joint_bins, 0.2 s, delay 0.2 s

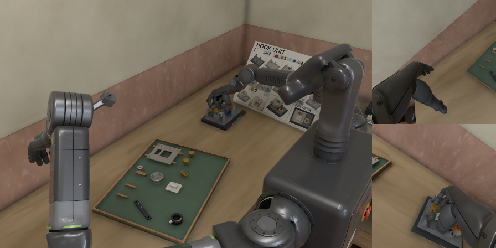R joints 80 66 -81 73 94 -47 3, 579 -440 66, 1 18 -98, 100 6 2, 13, tips 17 27 107, 17 65 108, 7 45 63, -10 43 55, -22 42 51. L joints 88 57 -42 101 71 -105 33, 480 332 325, 0 0 -100, -100 0 0, 96, tips 15 12 123, 21 -106 124, 4 -106 125, -13 -107 122, -28 -104 102. Torso joints 288. Base. Camera -129 634 845, 53 -65 -55, -78 -63 -1

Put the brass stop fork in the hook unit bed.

126 128 128 128 128 130 128 0 128 128 128 128 128 128 128 128 128 128 128 128 128 128 128 128 128 128 128 128 128 128 255 128 128 128 128 128 128 128 128 128 128 128 128 128 128 128 128 128 128 128
